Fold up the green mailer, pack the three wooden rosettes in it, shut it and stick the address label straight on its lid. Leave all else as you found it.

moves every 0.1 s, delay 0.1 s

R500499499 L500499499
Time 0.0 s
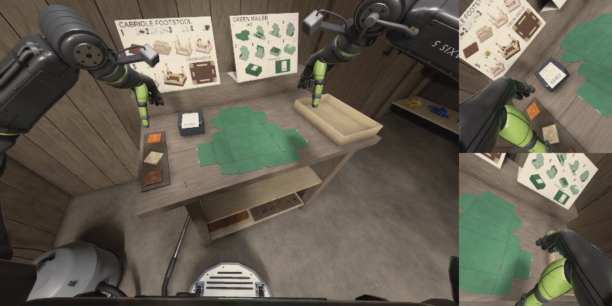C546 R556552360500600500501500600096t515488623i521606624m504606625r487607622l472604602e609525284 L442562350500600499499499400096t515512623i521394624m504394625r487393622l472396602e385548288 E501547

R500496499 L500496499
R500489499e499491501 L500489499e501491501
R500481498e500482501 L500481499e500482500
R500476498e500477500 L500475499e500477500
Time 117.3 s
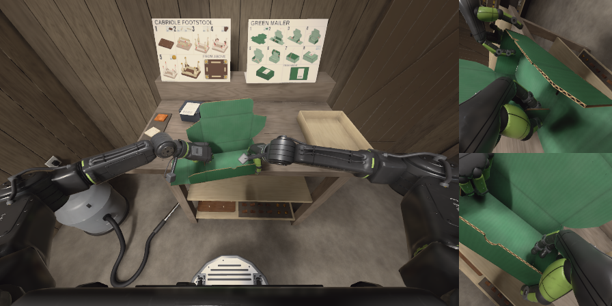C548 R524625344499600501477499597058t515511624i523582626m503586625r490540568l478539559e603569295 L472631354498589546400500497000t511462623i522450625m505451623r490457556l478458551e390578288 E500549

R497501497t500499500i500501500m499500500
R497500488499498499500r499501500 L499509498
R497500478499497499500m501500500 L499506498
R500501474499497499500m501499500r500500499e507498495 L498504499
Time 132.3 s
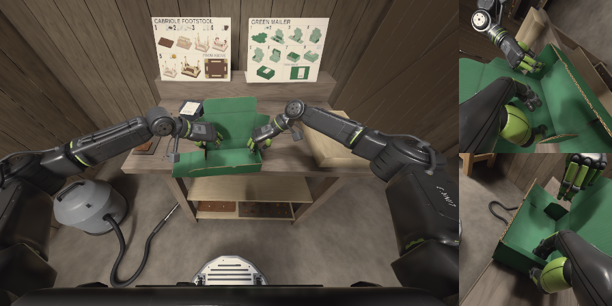C548 R530623359500600499400500499004t516545620i522563625m506564624r490543556l478542551e595566301 L481608353504594534403513477030t515476624i523431626m506431625r490460566l479461560e392569292 E500549

L513495493494485492500
L513495493494485492500
L513495493494485491500
L513496491496485492500
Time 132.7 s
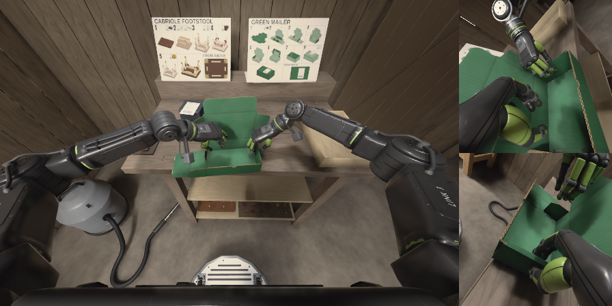C548 R530623359500600500400500499004t516545620i522563625m506564624r490543556l478542551e595566301 L487606350509596527413521455030t515476624i523431626m506431625r490460566l479461560e394572293 E500549

L514498488498485492500
L516500486501484492500
L517502484503483493500
L518502483503483493500
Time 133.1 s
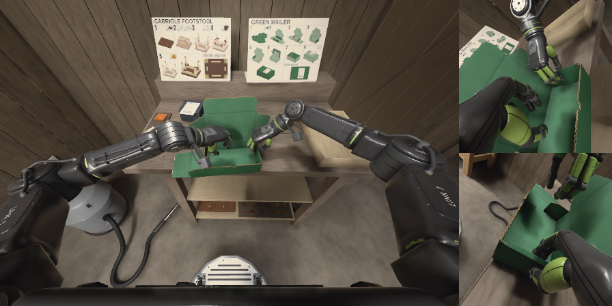C548 R530623359500600500400500499004t516545620i522563625m506564624r490543556l478542551e595566301 L493606345514595528430530435030t515476624i523431626m506431625r490460566l479461560e399581292 E500549

Ri499483493m499484492 L518502484504483493500
L518502484504483493500
L518502483504484493500
L518502483504484493500
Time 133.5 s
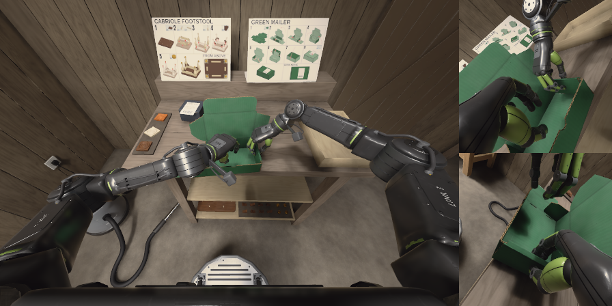C548 R530623359500600500400500499004t516545620i523563625m505564624r490543556l478542551e595566301 L501607339516591537452540422030t515476624i523431626m506431625r490460566l479461560e410594292 E500549

L520503483504484494500e536524499
L527507481503489496500e540520500
L535513480501495498500e542518499
L536521482500498500500e538516496
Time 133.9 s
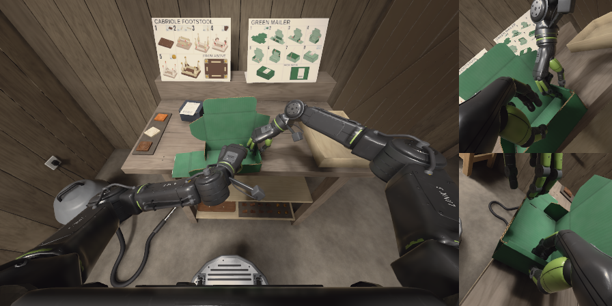C548 R530623360500600500400500499004t516545620i523563625m505564624r490543556l478542551e594566301 L512610332516588544471547417030t515476624i523431626m506431625r490460566l479461560e427604291 E500549

L532525487e530513494
L523528494e519510493
L515526501
L506516506
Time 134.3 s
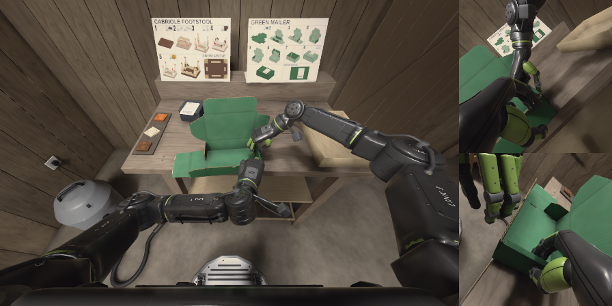C548 R530623360500600500400500499004t516545620i523563625m505564624r490543556l478542551e594566301 L525621328515588544472547416030t515476624i523431626m506431625r490460566l479461560e436609288 E500549

L500505509
L497500510
L497500510m500498501
L498500507m500495502
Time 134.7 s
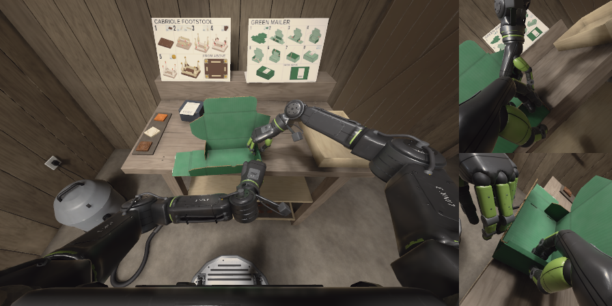C548 R530623360500600500400500499004t516545620i523563625m505564624r490543556l478542551e594566301 L526624331515588544472547416028t515476624i523431626m506436624r490460566l479461560e436608289 E500549

Lm500492502
L497500503m500490503
Lm500489503
Lm500487503
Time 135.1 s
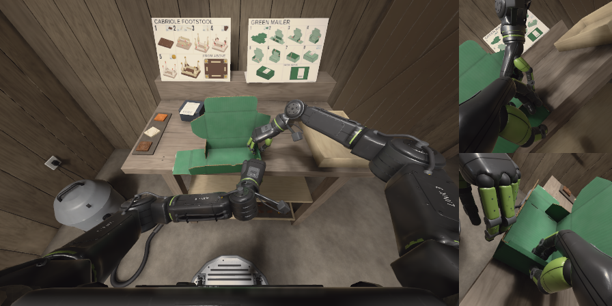C548 R530623360500600500400500499004t515545620i523563625m505564624r490543556l478542551e594566301 L526624332515588545472547417027t515476624i523431626m506437624r490460566l479461560e435608289 E500549

Lm500486503
Rt504523487i498485494m501486493 Lm500486503
Rt503518491i499488496m501489495 Lm500486503
Rt503515494i499490497m500491496 Lm500486503
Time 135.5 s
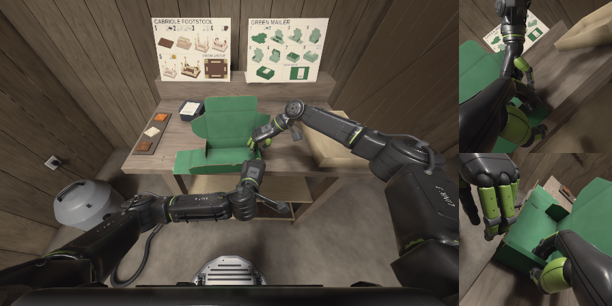C548 R530623361500600500400500500004t514545620i523563624m506564623r490543556l478542551e594566302 L526624332515588545472547417029t515476624i523431626m506434625r490460566l479461560e435608289 E500549

Rt503512495i500491497m499492497 Lm500486503
Rt505511495i499493497m500494497
Rt506515495i499491498m500492498 Lm500488502
Rt506514495i499492498
Rt507514495m500493498
